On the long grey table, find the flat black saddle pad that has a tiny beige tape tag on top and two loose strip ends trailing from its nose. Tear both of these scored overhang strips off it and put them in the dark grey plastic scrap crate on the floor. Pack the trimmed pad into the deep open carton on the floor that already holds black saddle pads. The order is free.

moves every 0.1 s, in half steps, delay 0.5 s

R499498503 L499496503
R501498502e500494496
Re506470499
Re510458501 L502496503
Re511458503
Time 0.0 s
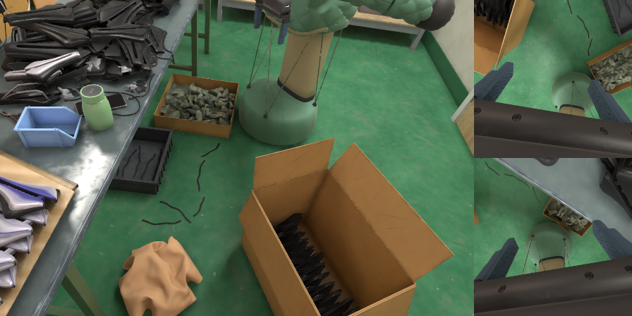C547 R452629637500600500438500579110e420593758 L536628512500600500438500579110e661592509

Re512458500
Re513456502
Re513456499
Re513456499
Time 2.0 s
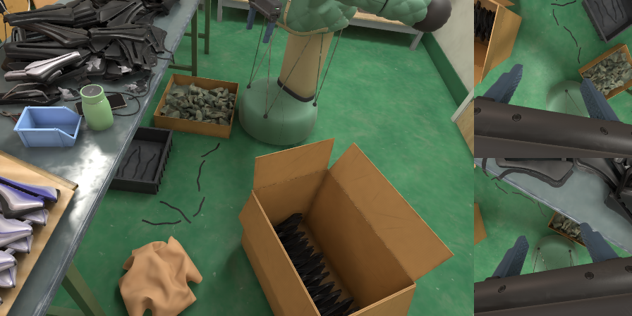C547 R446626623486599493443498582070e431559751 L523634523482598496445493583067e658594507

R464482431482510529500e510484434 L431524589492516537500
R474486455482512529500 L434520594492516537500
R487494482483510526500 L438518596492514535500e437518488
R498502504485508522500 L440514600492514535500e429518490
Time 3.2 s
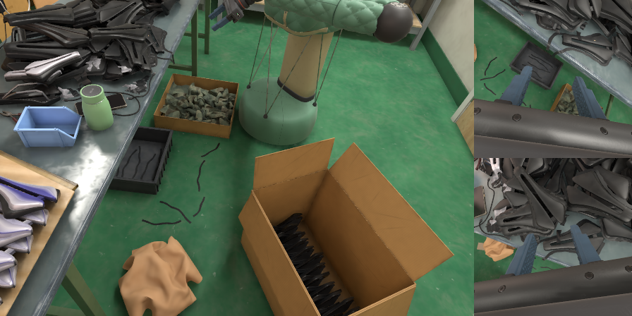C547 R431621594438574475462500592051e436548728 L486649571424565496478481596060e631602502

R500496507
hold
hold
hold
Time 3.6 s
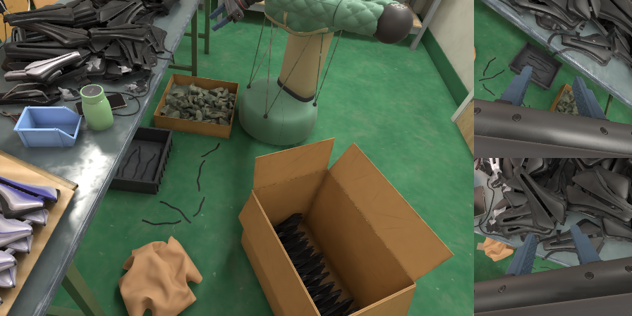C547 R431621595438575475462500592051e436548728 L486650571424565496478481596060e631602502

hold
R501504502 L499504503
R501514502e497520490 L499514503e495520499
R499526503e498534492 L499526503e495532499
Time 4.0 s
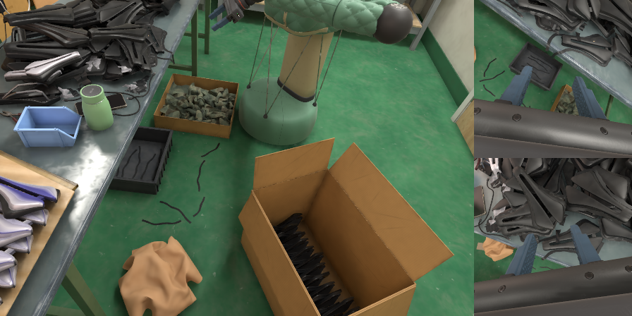C547 R431621595438575475462500592051e435548729 L486650571424564496478481596060e631602502

R499534503e498546492 L501534502e496542500
R499540503498500501500e495550491 L501540502e495548499
R502550503e494552490 L502550503e495552499
R502550503e494552490 L500550504e493550500
R499542503e497550490 L499542503e495546499
R499536503e498548492 L499536503e496544500
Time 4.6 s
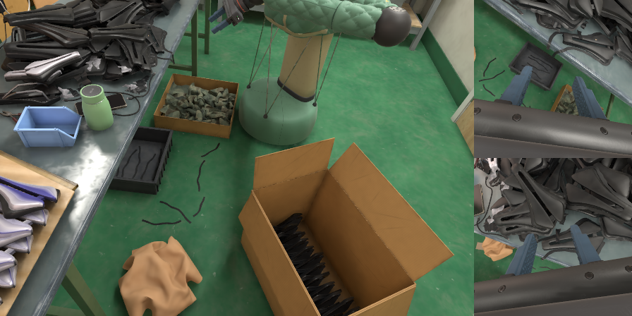C547 R431625595438575475462500592051e436554728 L486654571424564496478481596060e631608502

R502540503e495552491 L502540503e496548500
R502538503e495550491 L501540502e495546499
R499536503e497546490 L501536502e496544500
R499538503e497548490 L499538503e495544499
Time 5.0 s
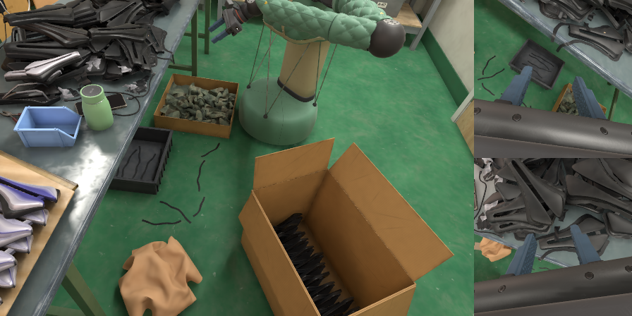C547 R431636595438574474462500592051e435563728 L486665571424564496478481596060e631618502

R501538502e497548490 L499536503e495544499
R501538502e497548490 L499538503e495544499
R499538503e497548490 L501538502e496544500
R500540504e495550491 L501540502e496546500
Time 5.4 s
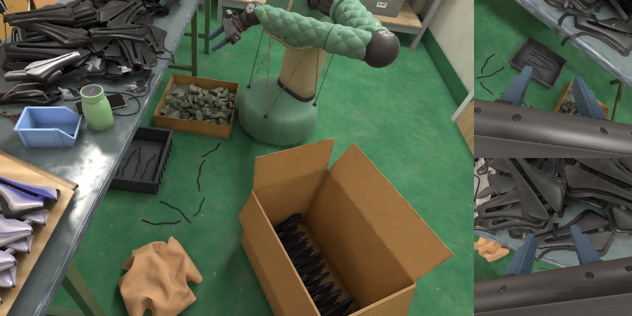C547 R431645595438574474462500592051e435573728 L486674571424564496478481596060e631627502

R500538504e498548492 L501538502e496544500
R501538502e498548492 L499538503e496546500
R501538502e497548490 L499538503e495546499
R501540502e497548490 L502540503e495546499
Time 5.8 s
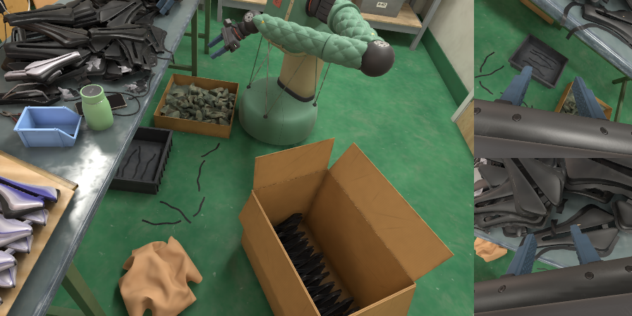C547 R431654595438574474462500592051e435581728 L486683571424564496478481596060e631636502

R499538503e497548490 L501538502e496544500
R499536503e496548493 L499536503e496542500
R502534503e498546492 L499534503e496542500
R501530502e499544494 L501528502e497540499
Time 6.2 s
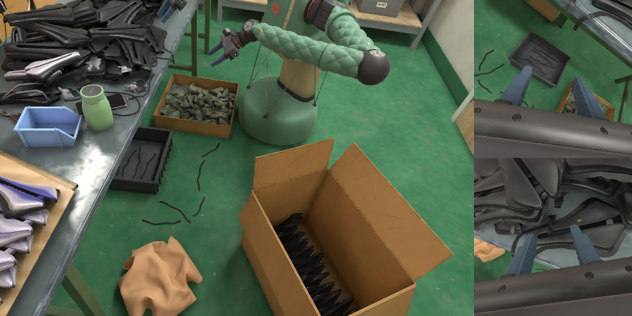C547 R431663595438574474462500592051e435591728 L486692571424564496479481596060e631645502

R501518502e499534494 L501518502e497528499
hold
R500500504
R499500503
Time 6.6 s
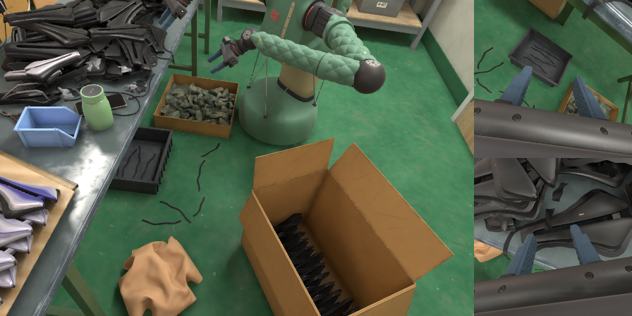C547 R431672595438574474462500592051e435600728 L486701571424564496479481596060e630654502

hold
hold
R485512490498498508490 L481504543496506514500
R469526479493498516500 L462506587495510526500
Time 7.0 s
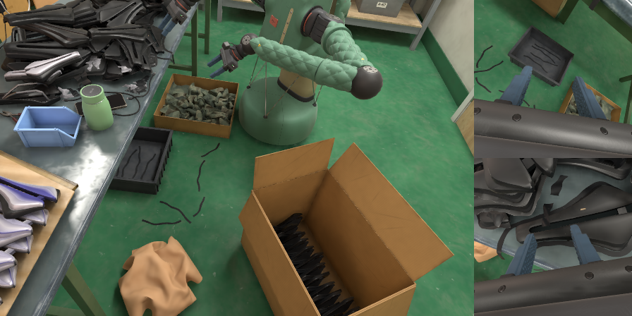C547 R431675595438574474462500592051e436603728 L486704571424564496478481596060e631657502

R463536473491498517500 L454508608493512532500e406556494
R468532477492498514500 L458500610491514533500e403558501
R481524488496498509500 L461498608491514533500e404568505
R494520497e494518485 L465498606493512532500e402576511
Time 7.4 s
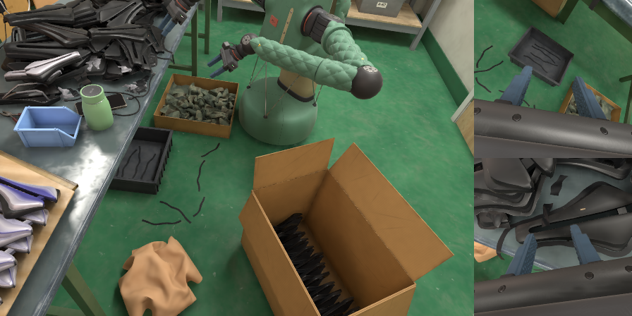C547 R430676595438574474462500592051e435603728 L485704571423564496479481596060e628659502

R510510506e498504485 L471496589493510527500e416566514
R526506513 L478498570494508522500e437556511
R535506517 L488500539
R536506518
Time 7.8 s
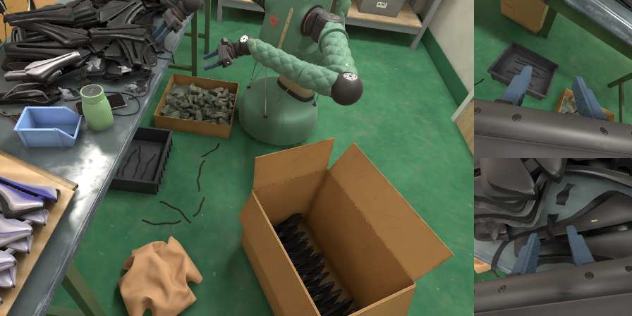C547 R423683590430565470460500592041e433608723 L476706594410545501492483598060e608671502

R536506518
R531504517
R515498510
R498490501
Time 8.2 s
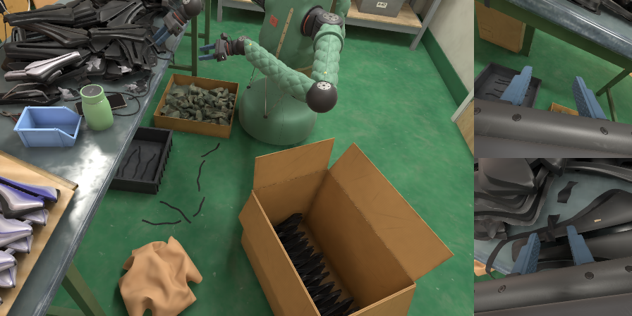C547 R426684590430564469460501592041e434607723 L471706611404528505502486599060e594681505

R488490495
R485494495 L501496502
R489498497
hold
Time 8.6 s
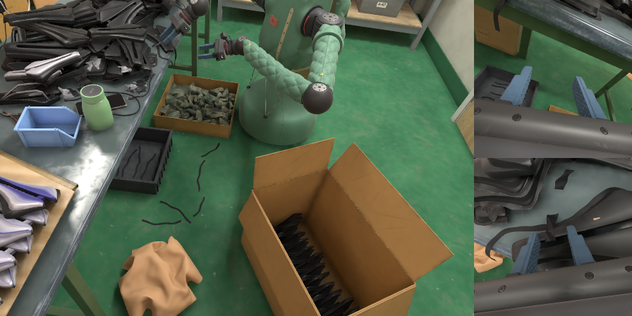C547 R433684593430564469460501592041e434606723 L471706611404528506502486599060e593681505

hold
hold
hold
hold
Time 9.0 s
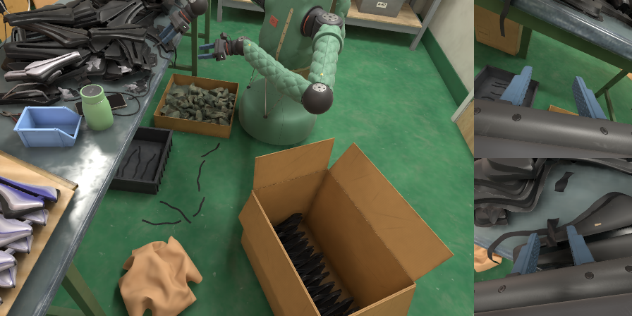C547 R430684592430565470460500592041e434606723 L471706611404528505502486599060e593681505

R504496500 L501496502
hold
hold
R500498500
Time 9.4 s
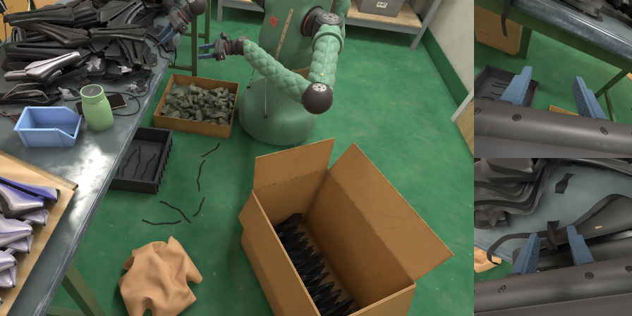C547 R430684592430565470460500592041e434606723 L471706611404528505502486599060e594681505

hold
hold
hold
hold
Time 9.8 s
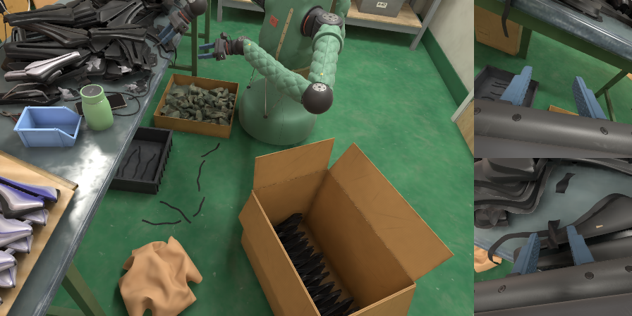C547 R430683592430565470460500592041e434606723 L471705611404528505502486599060e594681505

hold
hold
hold
hold
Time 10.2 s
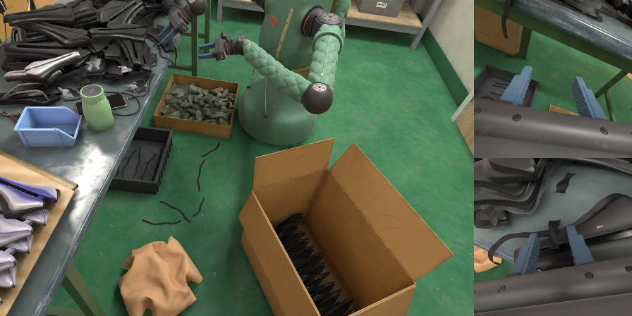C547 R430684592430565470460500592041e434606723 L471706611404528505502486599060e593681505

hold
hold
hold
hold
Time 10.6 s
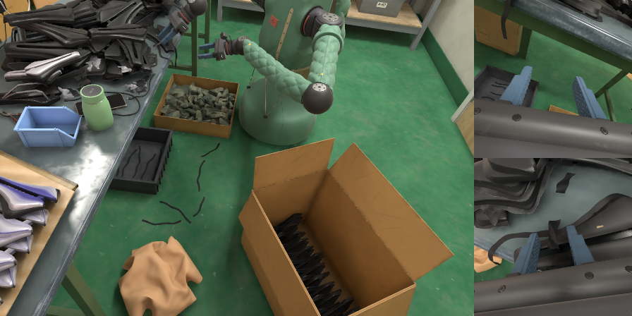C547 R430683592430565470460500592041e434606723 L471706611404528505502486599060e593681505

hold
R497504499
R495512499498500501460
R495510499
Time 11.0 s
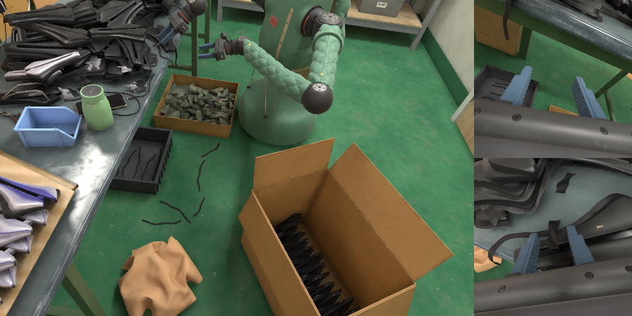C547 R430683592430565470460500592041e434606723 L471706611404528505502486599060e593681505

hold
hold
hold
hold
hold
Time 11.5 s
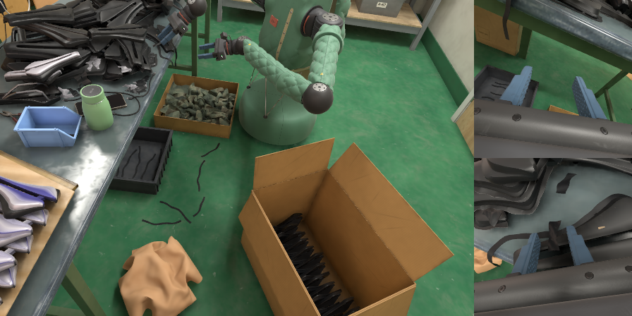C547 R429684591429564469460500592018e434607722 L471705611404528505502486599060e593681505

hold
hold
hold
hold
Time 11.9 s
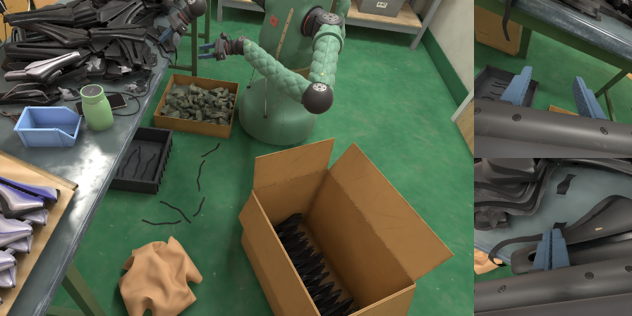C547 R429684591429563469460500592002e434607722 L471706611404528505502486599060e594681505

hold
R499506503
R491500501
R482492497
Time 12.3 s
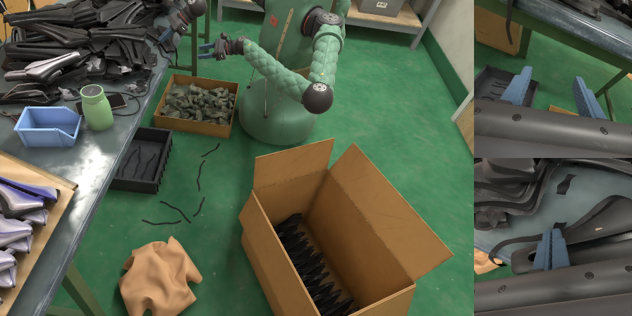C547 R429684591429563469460500592002e434607722 L471706611404528505502486599060e594681505

R474492495
R472498491e496508489
R474510492
R480514493500500500523
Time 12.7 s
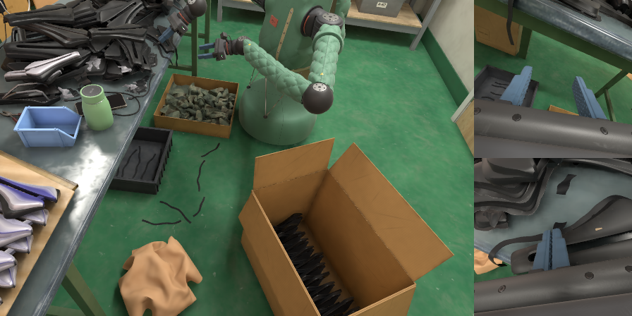C547 R428684591429564469460500592002e434607722 L471706611404528505502486599060e594681505

R489512497
hold
hold
hold
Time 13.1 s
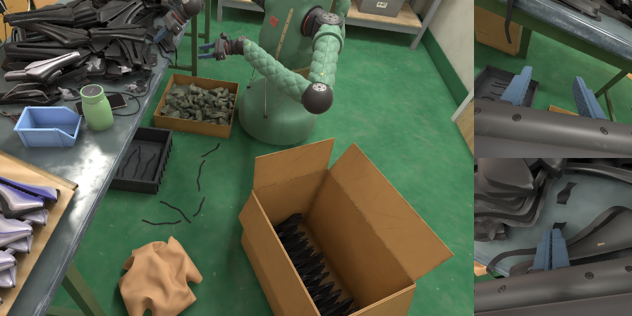C547 R422685589430564469460500592002e433608722 L471705611404528505502486599060e593681505

hold
hold
hold
R504494502
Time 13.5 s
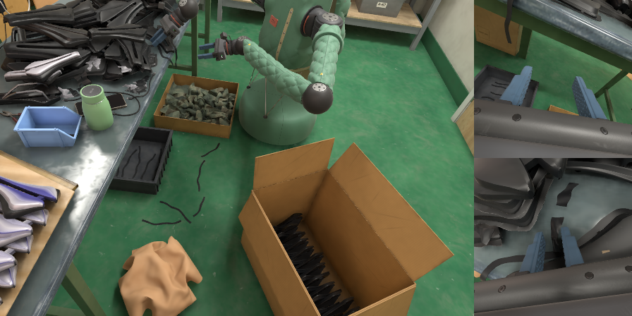C547 R421687589430564469460500592025e432609722 L471705611404528505502486599060e593681505

R517478509
R532460519500500500525
R535454535502500496500
R525462550506500490500
R508480569509500479500
R493496583512500472500e492516578
R485502581513500474500
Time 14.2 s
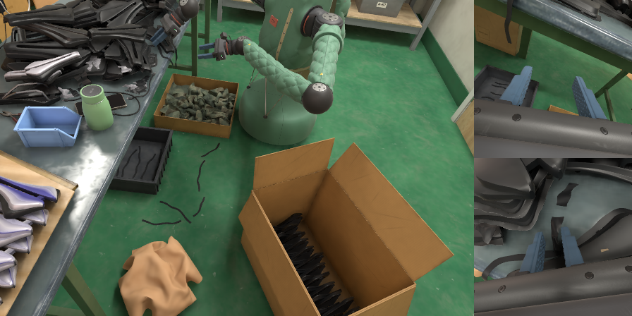C547 R423684590430564469460501592025e434607724 L470706611404528506502486599060e593681505

R488500567510500478500
R494500538
R501498513502502496500
R503498501
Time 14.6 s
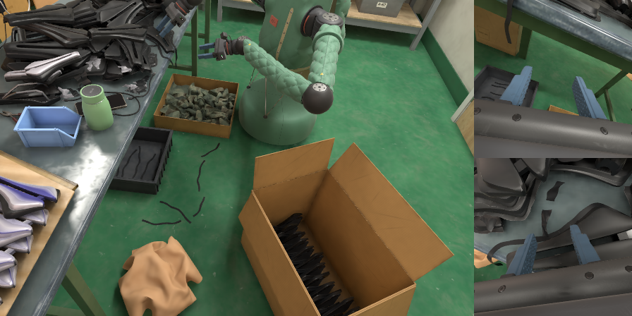C547 R427678602437573472460500592050e434606738 L471705611404528506502486599060e594681505

hold
R500500500500498500500
R499512494499496503500
R497524488499494505500
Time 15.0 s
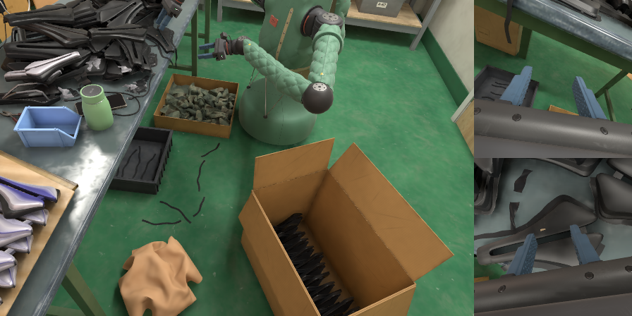C547 R425679613447581476460501592050e433609748 L470705611404528505502487599060e594681505

R497526488498494504500
R499522494
R502516499
R504514500499498503500e496506489
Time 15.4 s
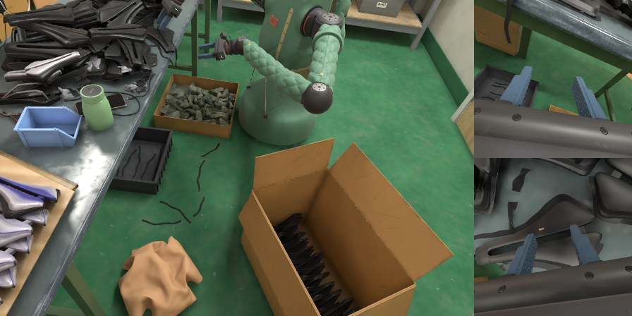C547 R425679613447582477460500592050e433609747 L470706611404528506502486599060e593681505

R514508504499490503500e497506499
R527504507500480500500
R538504513501472497500
R543504514499468498500
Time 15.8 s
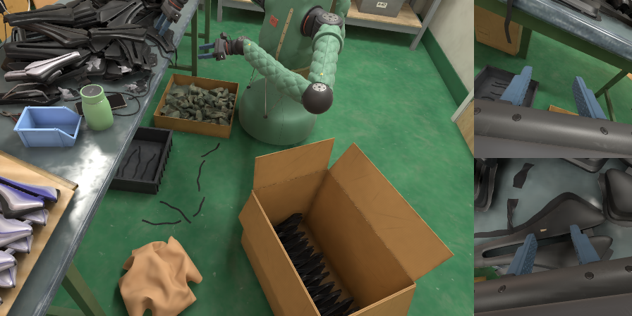C547 R424685611446580474457500590050e431612746 L470706611404528505502486599060e594681505

R541504511499470498500
R530504508501478497500
R518504503501488497500
R508502502
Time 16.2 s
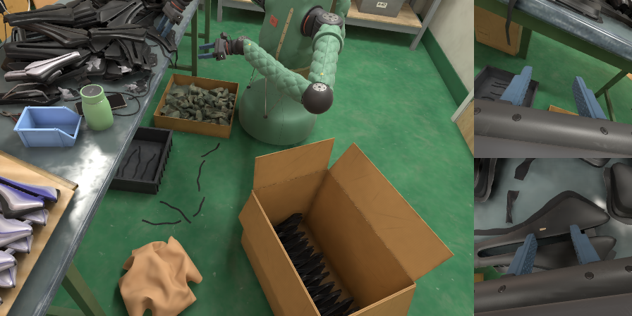C547 R428686612448579469448499586050e431613750 L471705611404528505502486599060e594681505

R505502501499498498500
hold
hold
hold
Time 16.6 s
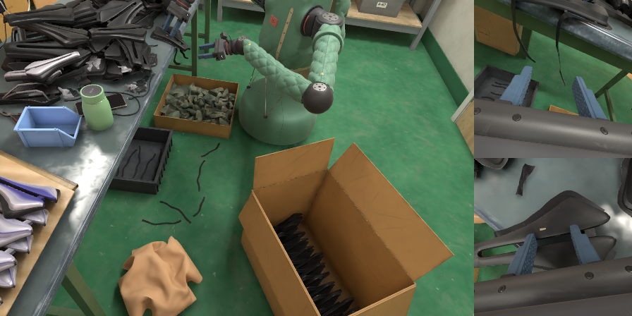C547 R435686614454579460433499574050e431615755 L471706611404528505502486599060e594681505

hold
hold
hold
hold
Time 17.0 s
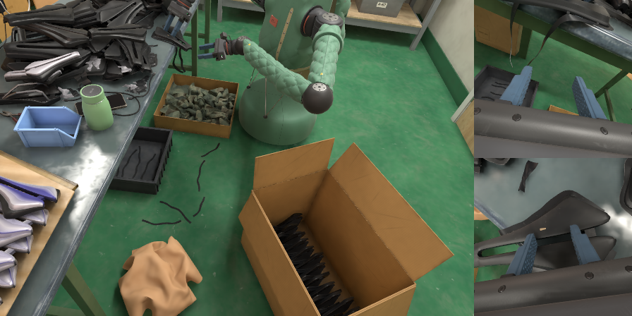C547 R435686614455579459432499574050e431615756 L470706611404528505502486599060e593681505

hold
hold
hold
hold
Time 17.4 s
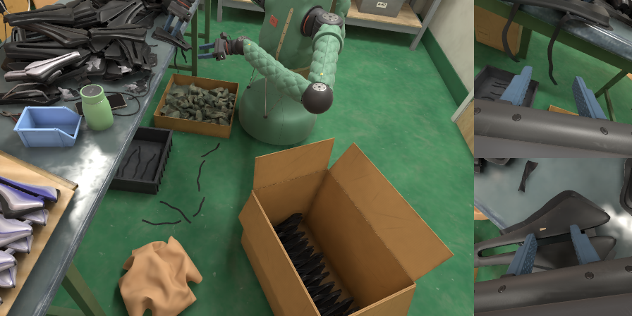C547 R435686614455579459432499574050e431615756 L470706611404528505502486599060e593681505

hold
hold
hold
hold
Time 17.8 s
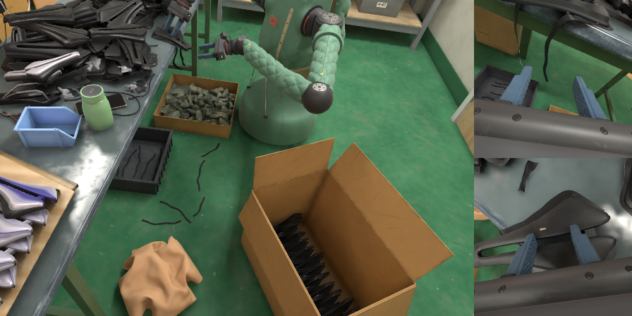C547 R435686614455579459432499574050e431615756 L470706611404528505502486599060e593681505

hold
hold
hold
hold
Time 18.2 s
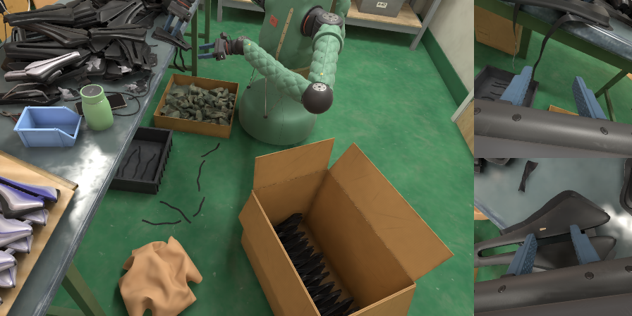C547 R435686614455579459432499574050e431615756 L470706611404528505502486599060e593681505

hold
hold
hold
hold
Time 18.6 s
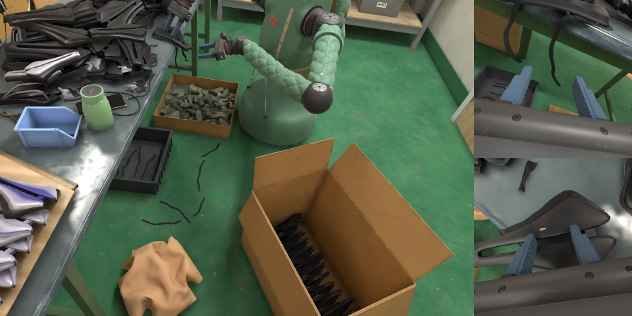C547 R435686614455579459432499574050e431615756 L470706611404528505502486599060e593681505

hold
hold
hold
hold
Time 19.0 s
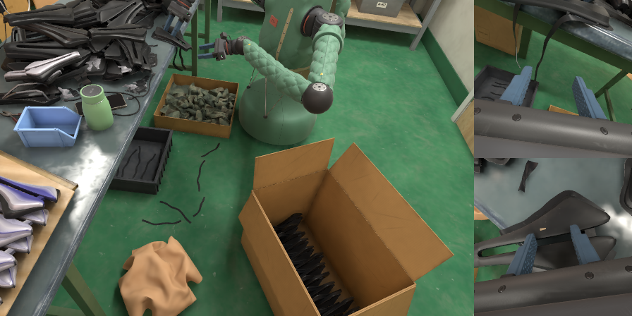C547 R435686614455579459432499574050e431615756 L470706611404528505502486599060e593681505

hold
hold
hold
hold
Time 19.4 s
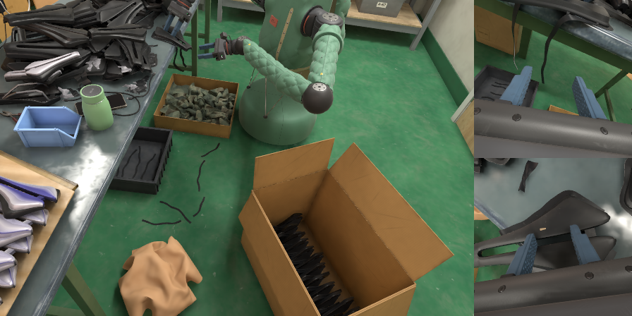C547 R435686614455579459432499574050e431615756 L470706611404528505502486599060e593681505

hold
hold
hold
hold
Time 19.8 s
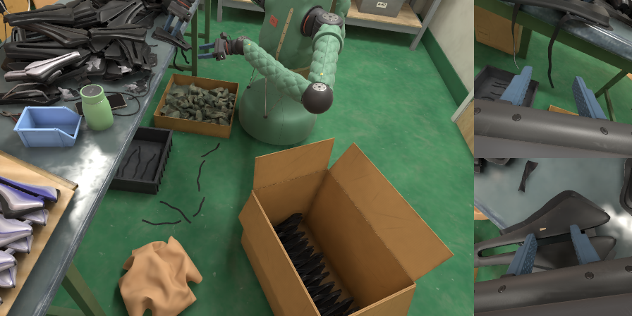C547 R435686614455579459432499574050e431615756 L470706611404528505502486599060e593681505

hold
hold
hold
R502508499 L477504497498496501500
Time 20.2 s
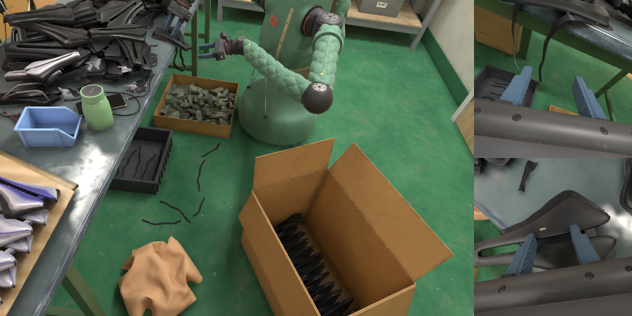C547 R435686614455579459432499574050e431615756 L470706611404528505502486599060e593681505

R502514499 L454512492498492501500
R499518498e496506489 L438518490498490501500e449518516
R499524498 L434518490498490501500e446512515
R498528497 L439514494500494500500
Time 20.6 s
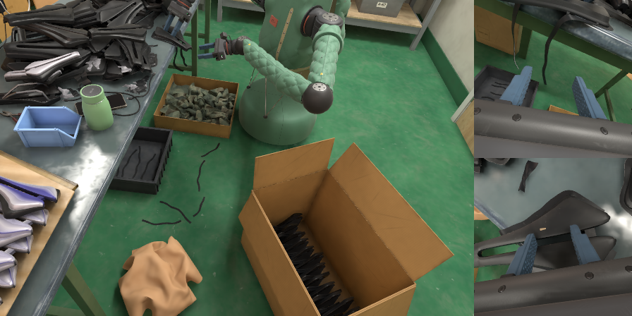C547 R435686614455579459432499574050e431615756 L470706611404528505502486599060e593681505

R498532497 L444514495500496500500
L450512494
R498532497 L457512497e470510513
L476504498e482500508
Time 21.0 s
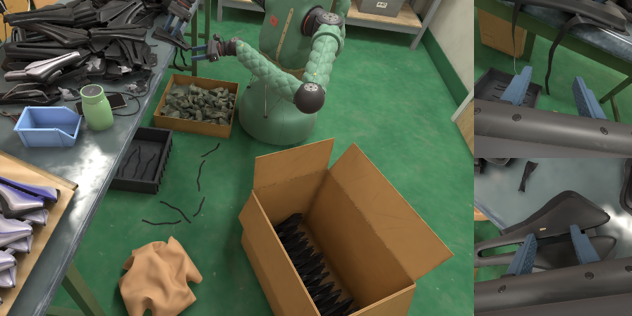C547 R435686614454578459432499574050e431615755 L459709610404527499496488599060e583684508

L491500501
hold
L503496501500500500460
L502496499500500500460
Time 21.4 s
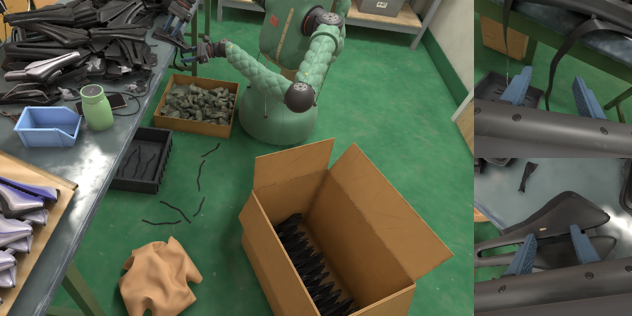C547 R435686614452578459433497574050e431614755 L448712609404527497494488599060e576686511

L500498500500500500460
L500498500500500500469
hold
hold
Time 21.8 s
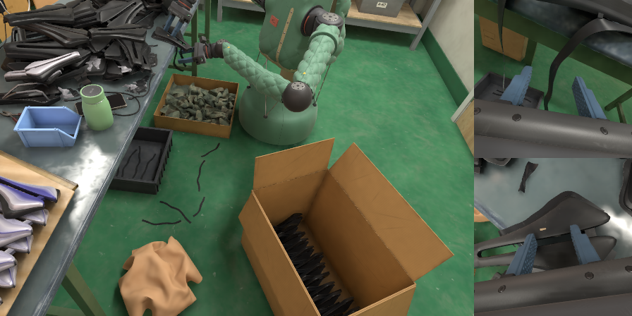C547 R435686614452578459433497574050e431614755 L446713609404527497494488599052e575686511

hold
hold
hold
hold
